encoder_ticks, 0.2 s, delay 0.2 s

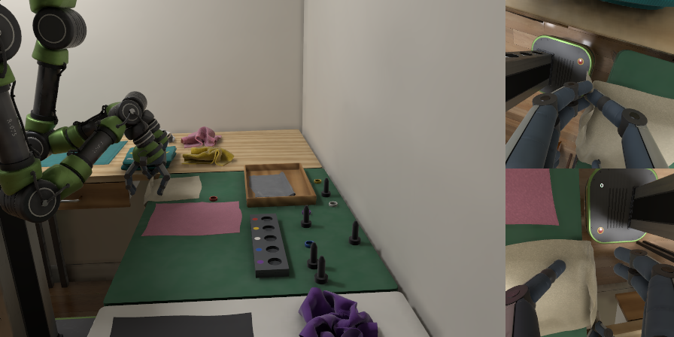R joints -56 -1 121 -24 -98 -137, 314 71 29, -15 -1 -99, -99 -8 15, 62, tips 0 -40 146, 12 39 147, -12 39 146. L joints -3 -26 143 -7 -88 -169, 302 221 29, -18 -1 -98, 97 17 -18, 0, tips 0 5 147, 12 -5 147, -12 -5 148. Torso joints 554. Base. Camera 589 -1149 509, 4 94 -33, 100 -5 -2
1415,2042,3421,1774,930,489,62,0,-40,146,12,39,147,-12,39,146,2015,1752,3670,1966,1051,123,0,0,5,147,12,-5,147,-12,-5,148,554,0,0,2048

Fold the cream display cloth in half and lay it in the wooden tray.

1413,2045,3426,1768,924,486,62,0,-40,146,12,39,146,-12,38,146,2015,1752,3670,1966,1051,123,0,0,-11,139,12,6,142,-12,10,141,554,0,0,2048
